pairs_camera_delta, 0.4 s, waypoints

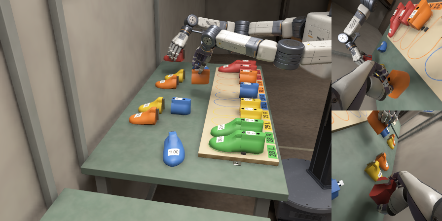R 64 -318 1721, -30 79 53, -36 42 -83, 69, tips 16 7 125, 21 92 125, 4 92 125, -12 86 122, -28 87 109. L 169 -197 1422, -32 82 47, -21 43 -88, 20, tips 17 -31 123, 22 -67 125, 4 -66 125, -12 -61 122, -28 -62 109. Base. Camera 585, -2 -89 -45

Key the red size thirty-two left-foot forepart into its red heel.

R: position x=+94 y=-3 z=-36 rotation rx=-0.3 ry=-2.3 rz=-1.0 grip=-15 thumb thumb_x=+2 thumb_y=+41 thumb_z=-9 index index_x=-1 index_y=-25 index_z=-2 middle middle_x=+0 middle_y=-16 middle_z=-2 ring ring_x=+0 ring_y=+0 ring_z=+0 little little_x=+0 little_y=+0 little_z=+0 | L: position x=+68 y=-34 z=-12 rotation rx=-0.1 ry=+0.9 rz=+0.5 grip=-15 thumb thumb_x=+1 thumb_y=-35 thumb_z=-17 index index_x=-2 index_y=+24 index_z=-9 middle middle_x=+0 middle_y=+12 middle_z=-5 ring ring_x=+1 ring_y=+4 ring_z=-2 little little_x=+0 little_y=-1 little_z=+0 | base forward=+0 left=+0 turn_left=+0.0
